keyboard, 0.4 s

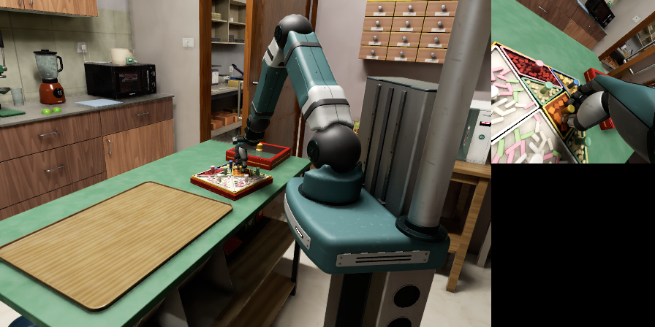R 5 467 1240, 3 100 -1, -37 2 93, 20, tips 16 31 124, 22 68 125, 5 63 125. Base. Camera 519, 1 34 94, 100 -4 0

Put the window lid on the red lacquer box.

> r14 w1 z39 thumb 0 -18 0 index 0 14 0 middle 0 17 0
